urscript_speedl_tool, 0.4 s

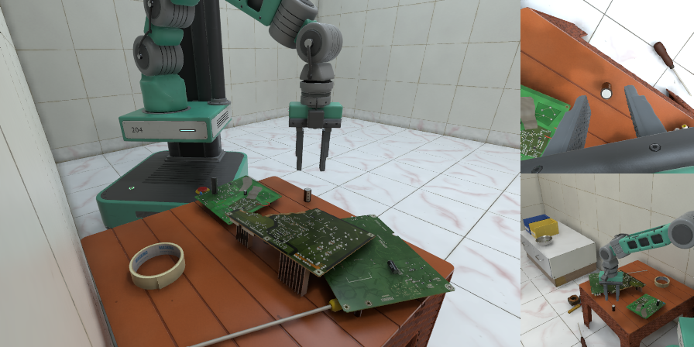R 116 246 598, -1 100 1, 99 1 -10, 43. Camera 686, -1 41 91, 100 2 0

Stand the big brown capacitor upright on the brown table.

speedl(in_tool([-0.020, -0.006, 0.067, 0.00, 0.00, 0.00]), a=5)
rq_move(172)
